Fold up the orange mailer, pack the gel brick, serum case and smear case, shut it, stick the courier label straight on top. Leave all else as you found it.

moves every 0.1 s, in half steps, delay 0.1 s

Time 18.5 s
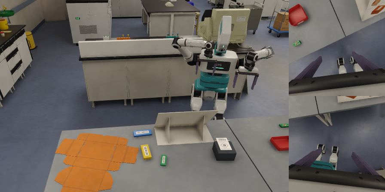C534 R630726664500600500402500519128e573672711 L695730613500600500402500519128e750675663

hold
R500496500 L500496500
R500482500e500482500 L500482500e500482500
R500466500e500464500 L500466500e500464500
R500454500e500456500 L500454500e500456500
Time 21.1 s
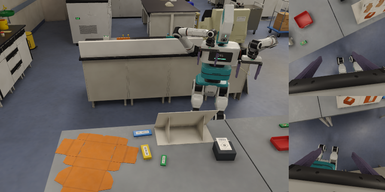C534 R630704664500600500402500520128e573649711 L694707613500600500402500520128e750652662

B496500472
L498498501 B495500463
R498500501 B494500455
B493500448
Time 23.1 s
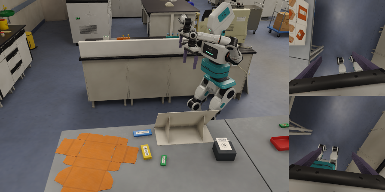C534 R598704751500600500458500591128e600649824 L594707669500600500458500591128e668652653

L501500497 B496500471
B497500480
R499500498 B499500489
L501500497
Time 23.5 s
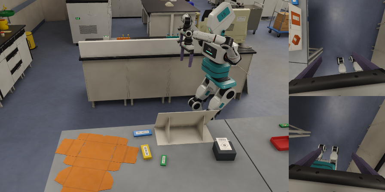C534 R599704759500600500465500594128e609649832 L589707678500600500465500594128e660652656

B504500500
B509500501
B514500501
B518500500
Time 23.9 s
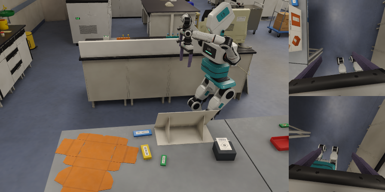C534 R597704758500600500465500594128e608649832 L587707677500600500465500594128e658652655

R499500498 B522500500
B527500500
B531500500
B535500500
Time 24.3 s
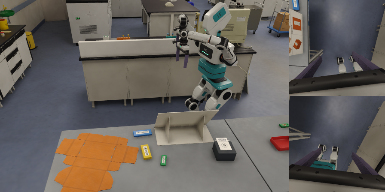C534 R587704755500600500465500594128e599649828 L577707673500600500465500594128e650652652

B539500501
B543500501
B547500501
B550500501
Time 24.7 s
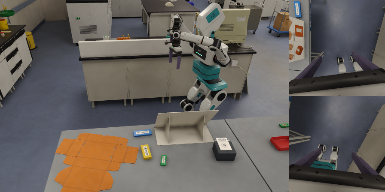C534 R570704748500600500465500594128e583649822 L561707667500600500465500594128e634652646

B553500501
B556500501
B559500501
B562500501
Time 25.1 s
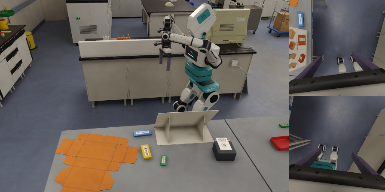C534 R548704740500600500465500594128e561649814 L538707658500600500465500594128e612652638

B565500501
B567500501
B569500501
B570500501
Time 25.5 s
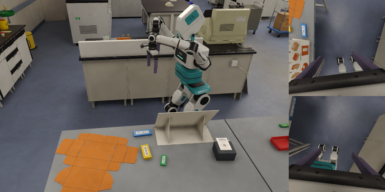C534 R521704729500600500465500594128e534649804 L512707648500600500465500594128e586652628

B572500501
B573500501
B574500501
B574501501
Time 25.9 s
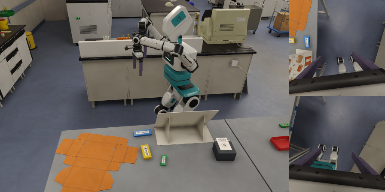C534 R491704718500600500464500593128e504649793 L482707636500600500464500593128e557652617

B575501501
B575500501
B574500501
B574500501
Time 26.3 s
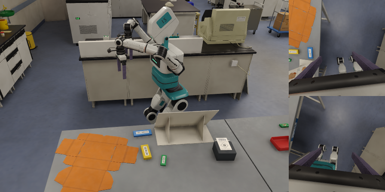C534 R461704705500600500464500593128e474649780 L452707624500600500464500593128e527652605

B573500501
B572500501
B571500501
B569500501
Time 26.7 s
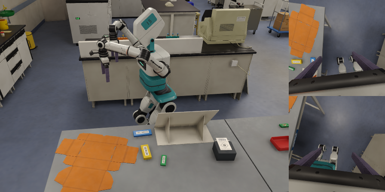C534 R431704694500600500464500593128e443649768 L422707612500600500464500593128e497652593

B567500501
B565500501
B563500501
B560500501
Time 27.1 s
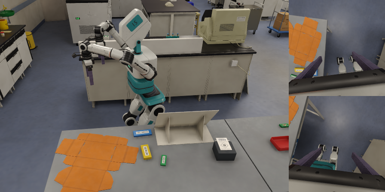C534 R404704683500600500463500593128e415649757 L395707601500600500463500593128e470652582

B557500501
B554500501
B550500501
B547500501
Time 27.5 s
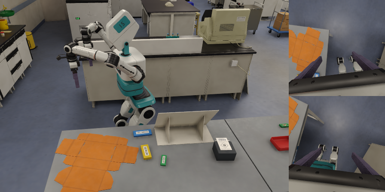C534 R381704673500600500463500593128e392649748 L372707592500600500463500593128e446652573

B544500500
B540500500
B535500501
B531500501
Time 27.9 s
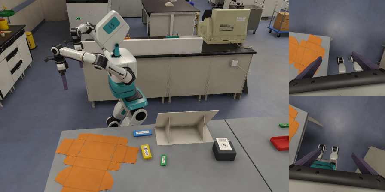C534 R363704666500600500463500593128e373649741 L355707585500600500463500593128e428652566

B528500500
B524500500
B519500500
B514500500
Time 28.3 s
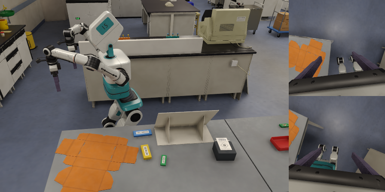C534 R352704662500600500463500593128e362649736 L344707580500600500463500593128e417652561

B509500500
B505500500
B502500503
B501500509
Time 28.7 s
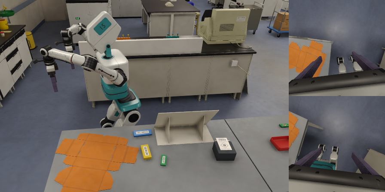C534 R349704661500600500463500593128e358649734 L341707579500600500463500593128e413652559

B503500518
B505500527
B507500536
L501500497 B508500545
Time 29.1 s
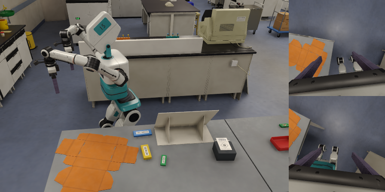C534 R348704654500600500457500590128e353649729 L346707572500600500457500590128e417652558

B509501553
R501500497 B510501559
B512501565
B513501571
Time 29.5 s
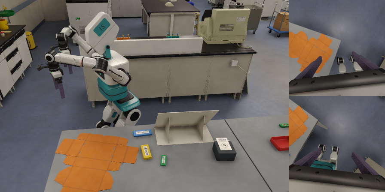C534 R347704636500600500443500582128e340649713 L358707555500600500443500582128e430652553

B513501575
L502502499 B513501578
L502500499 B514501579
B514501580
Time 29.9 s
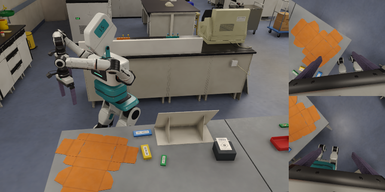C534 R351704612500600500425500566128e326649685 L380707536500600500425500566128e450652550

B514501580
B514501579
B513501576
B512501572
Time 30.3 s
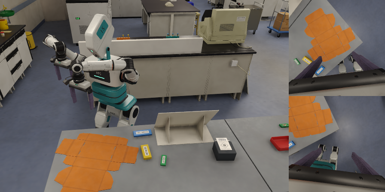C534 R360704588500600500411500546128e318649653 L407707521500600500411500547128e472652552

B512500567
B511500562
B509501555
B508501548
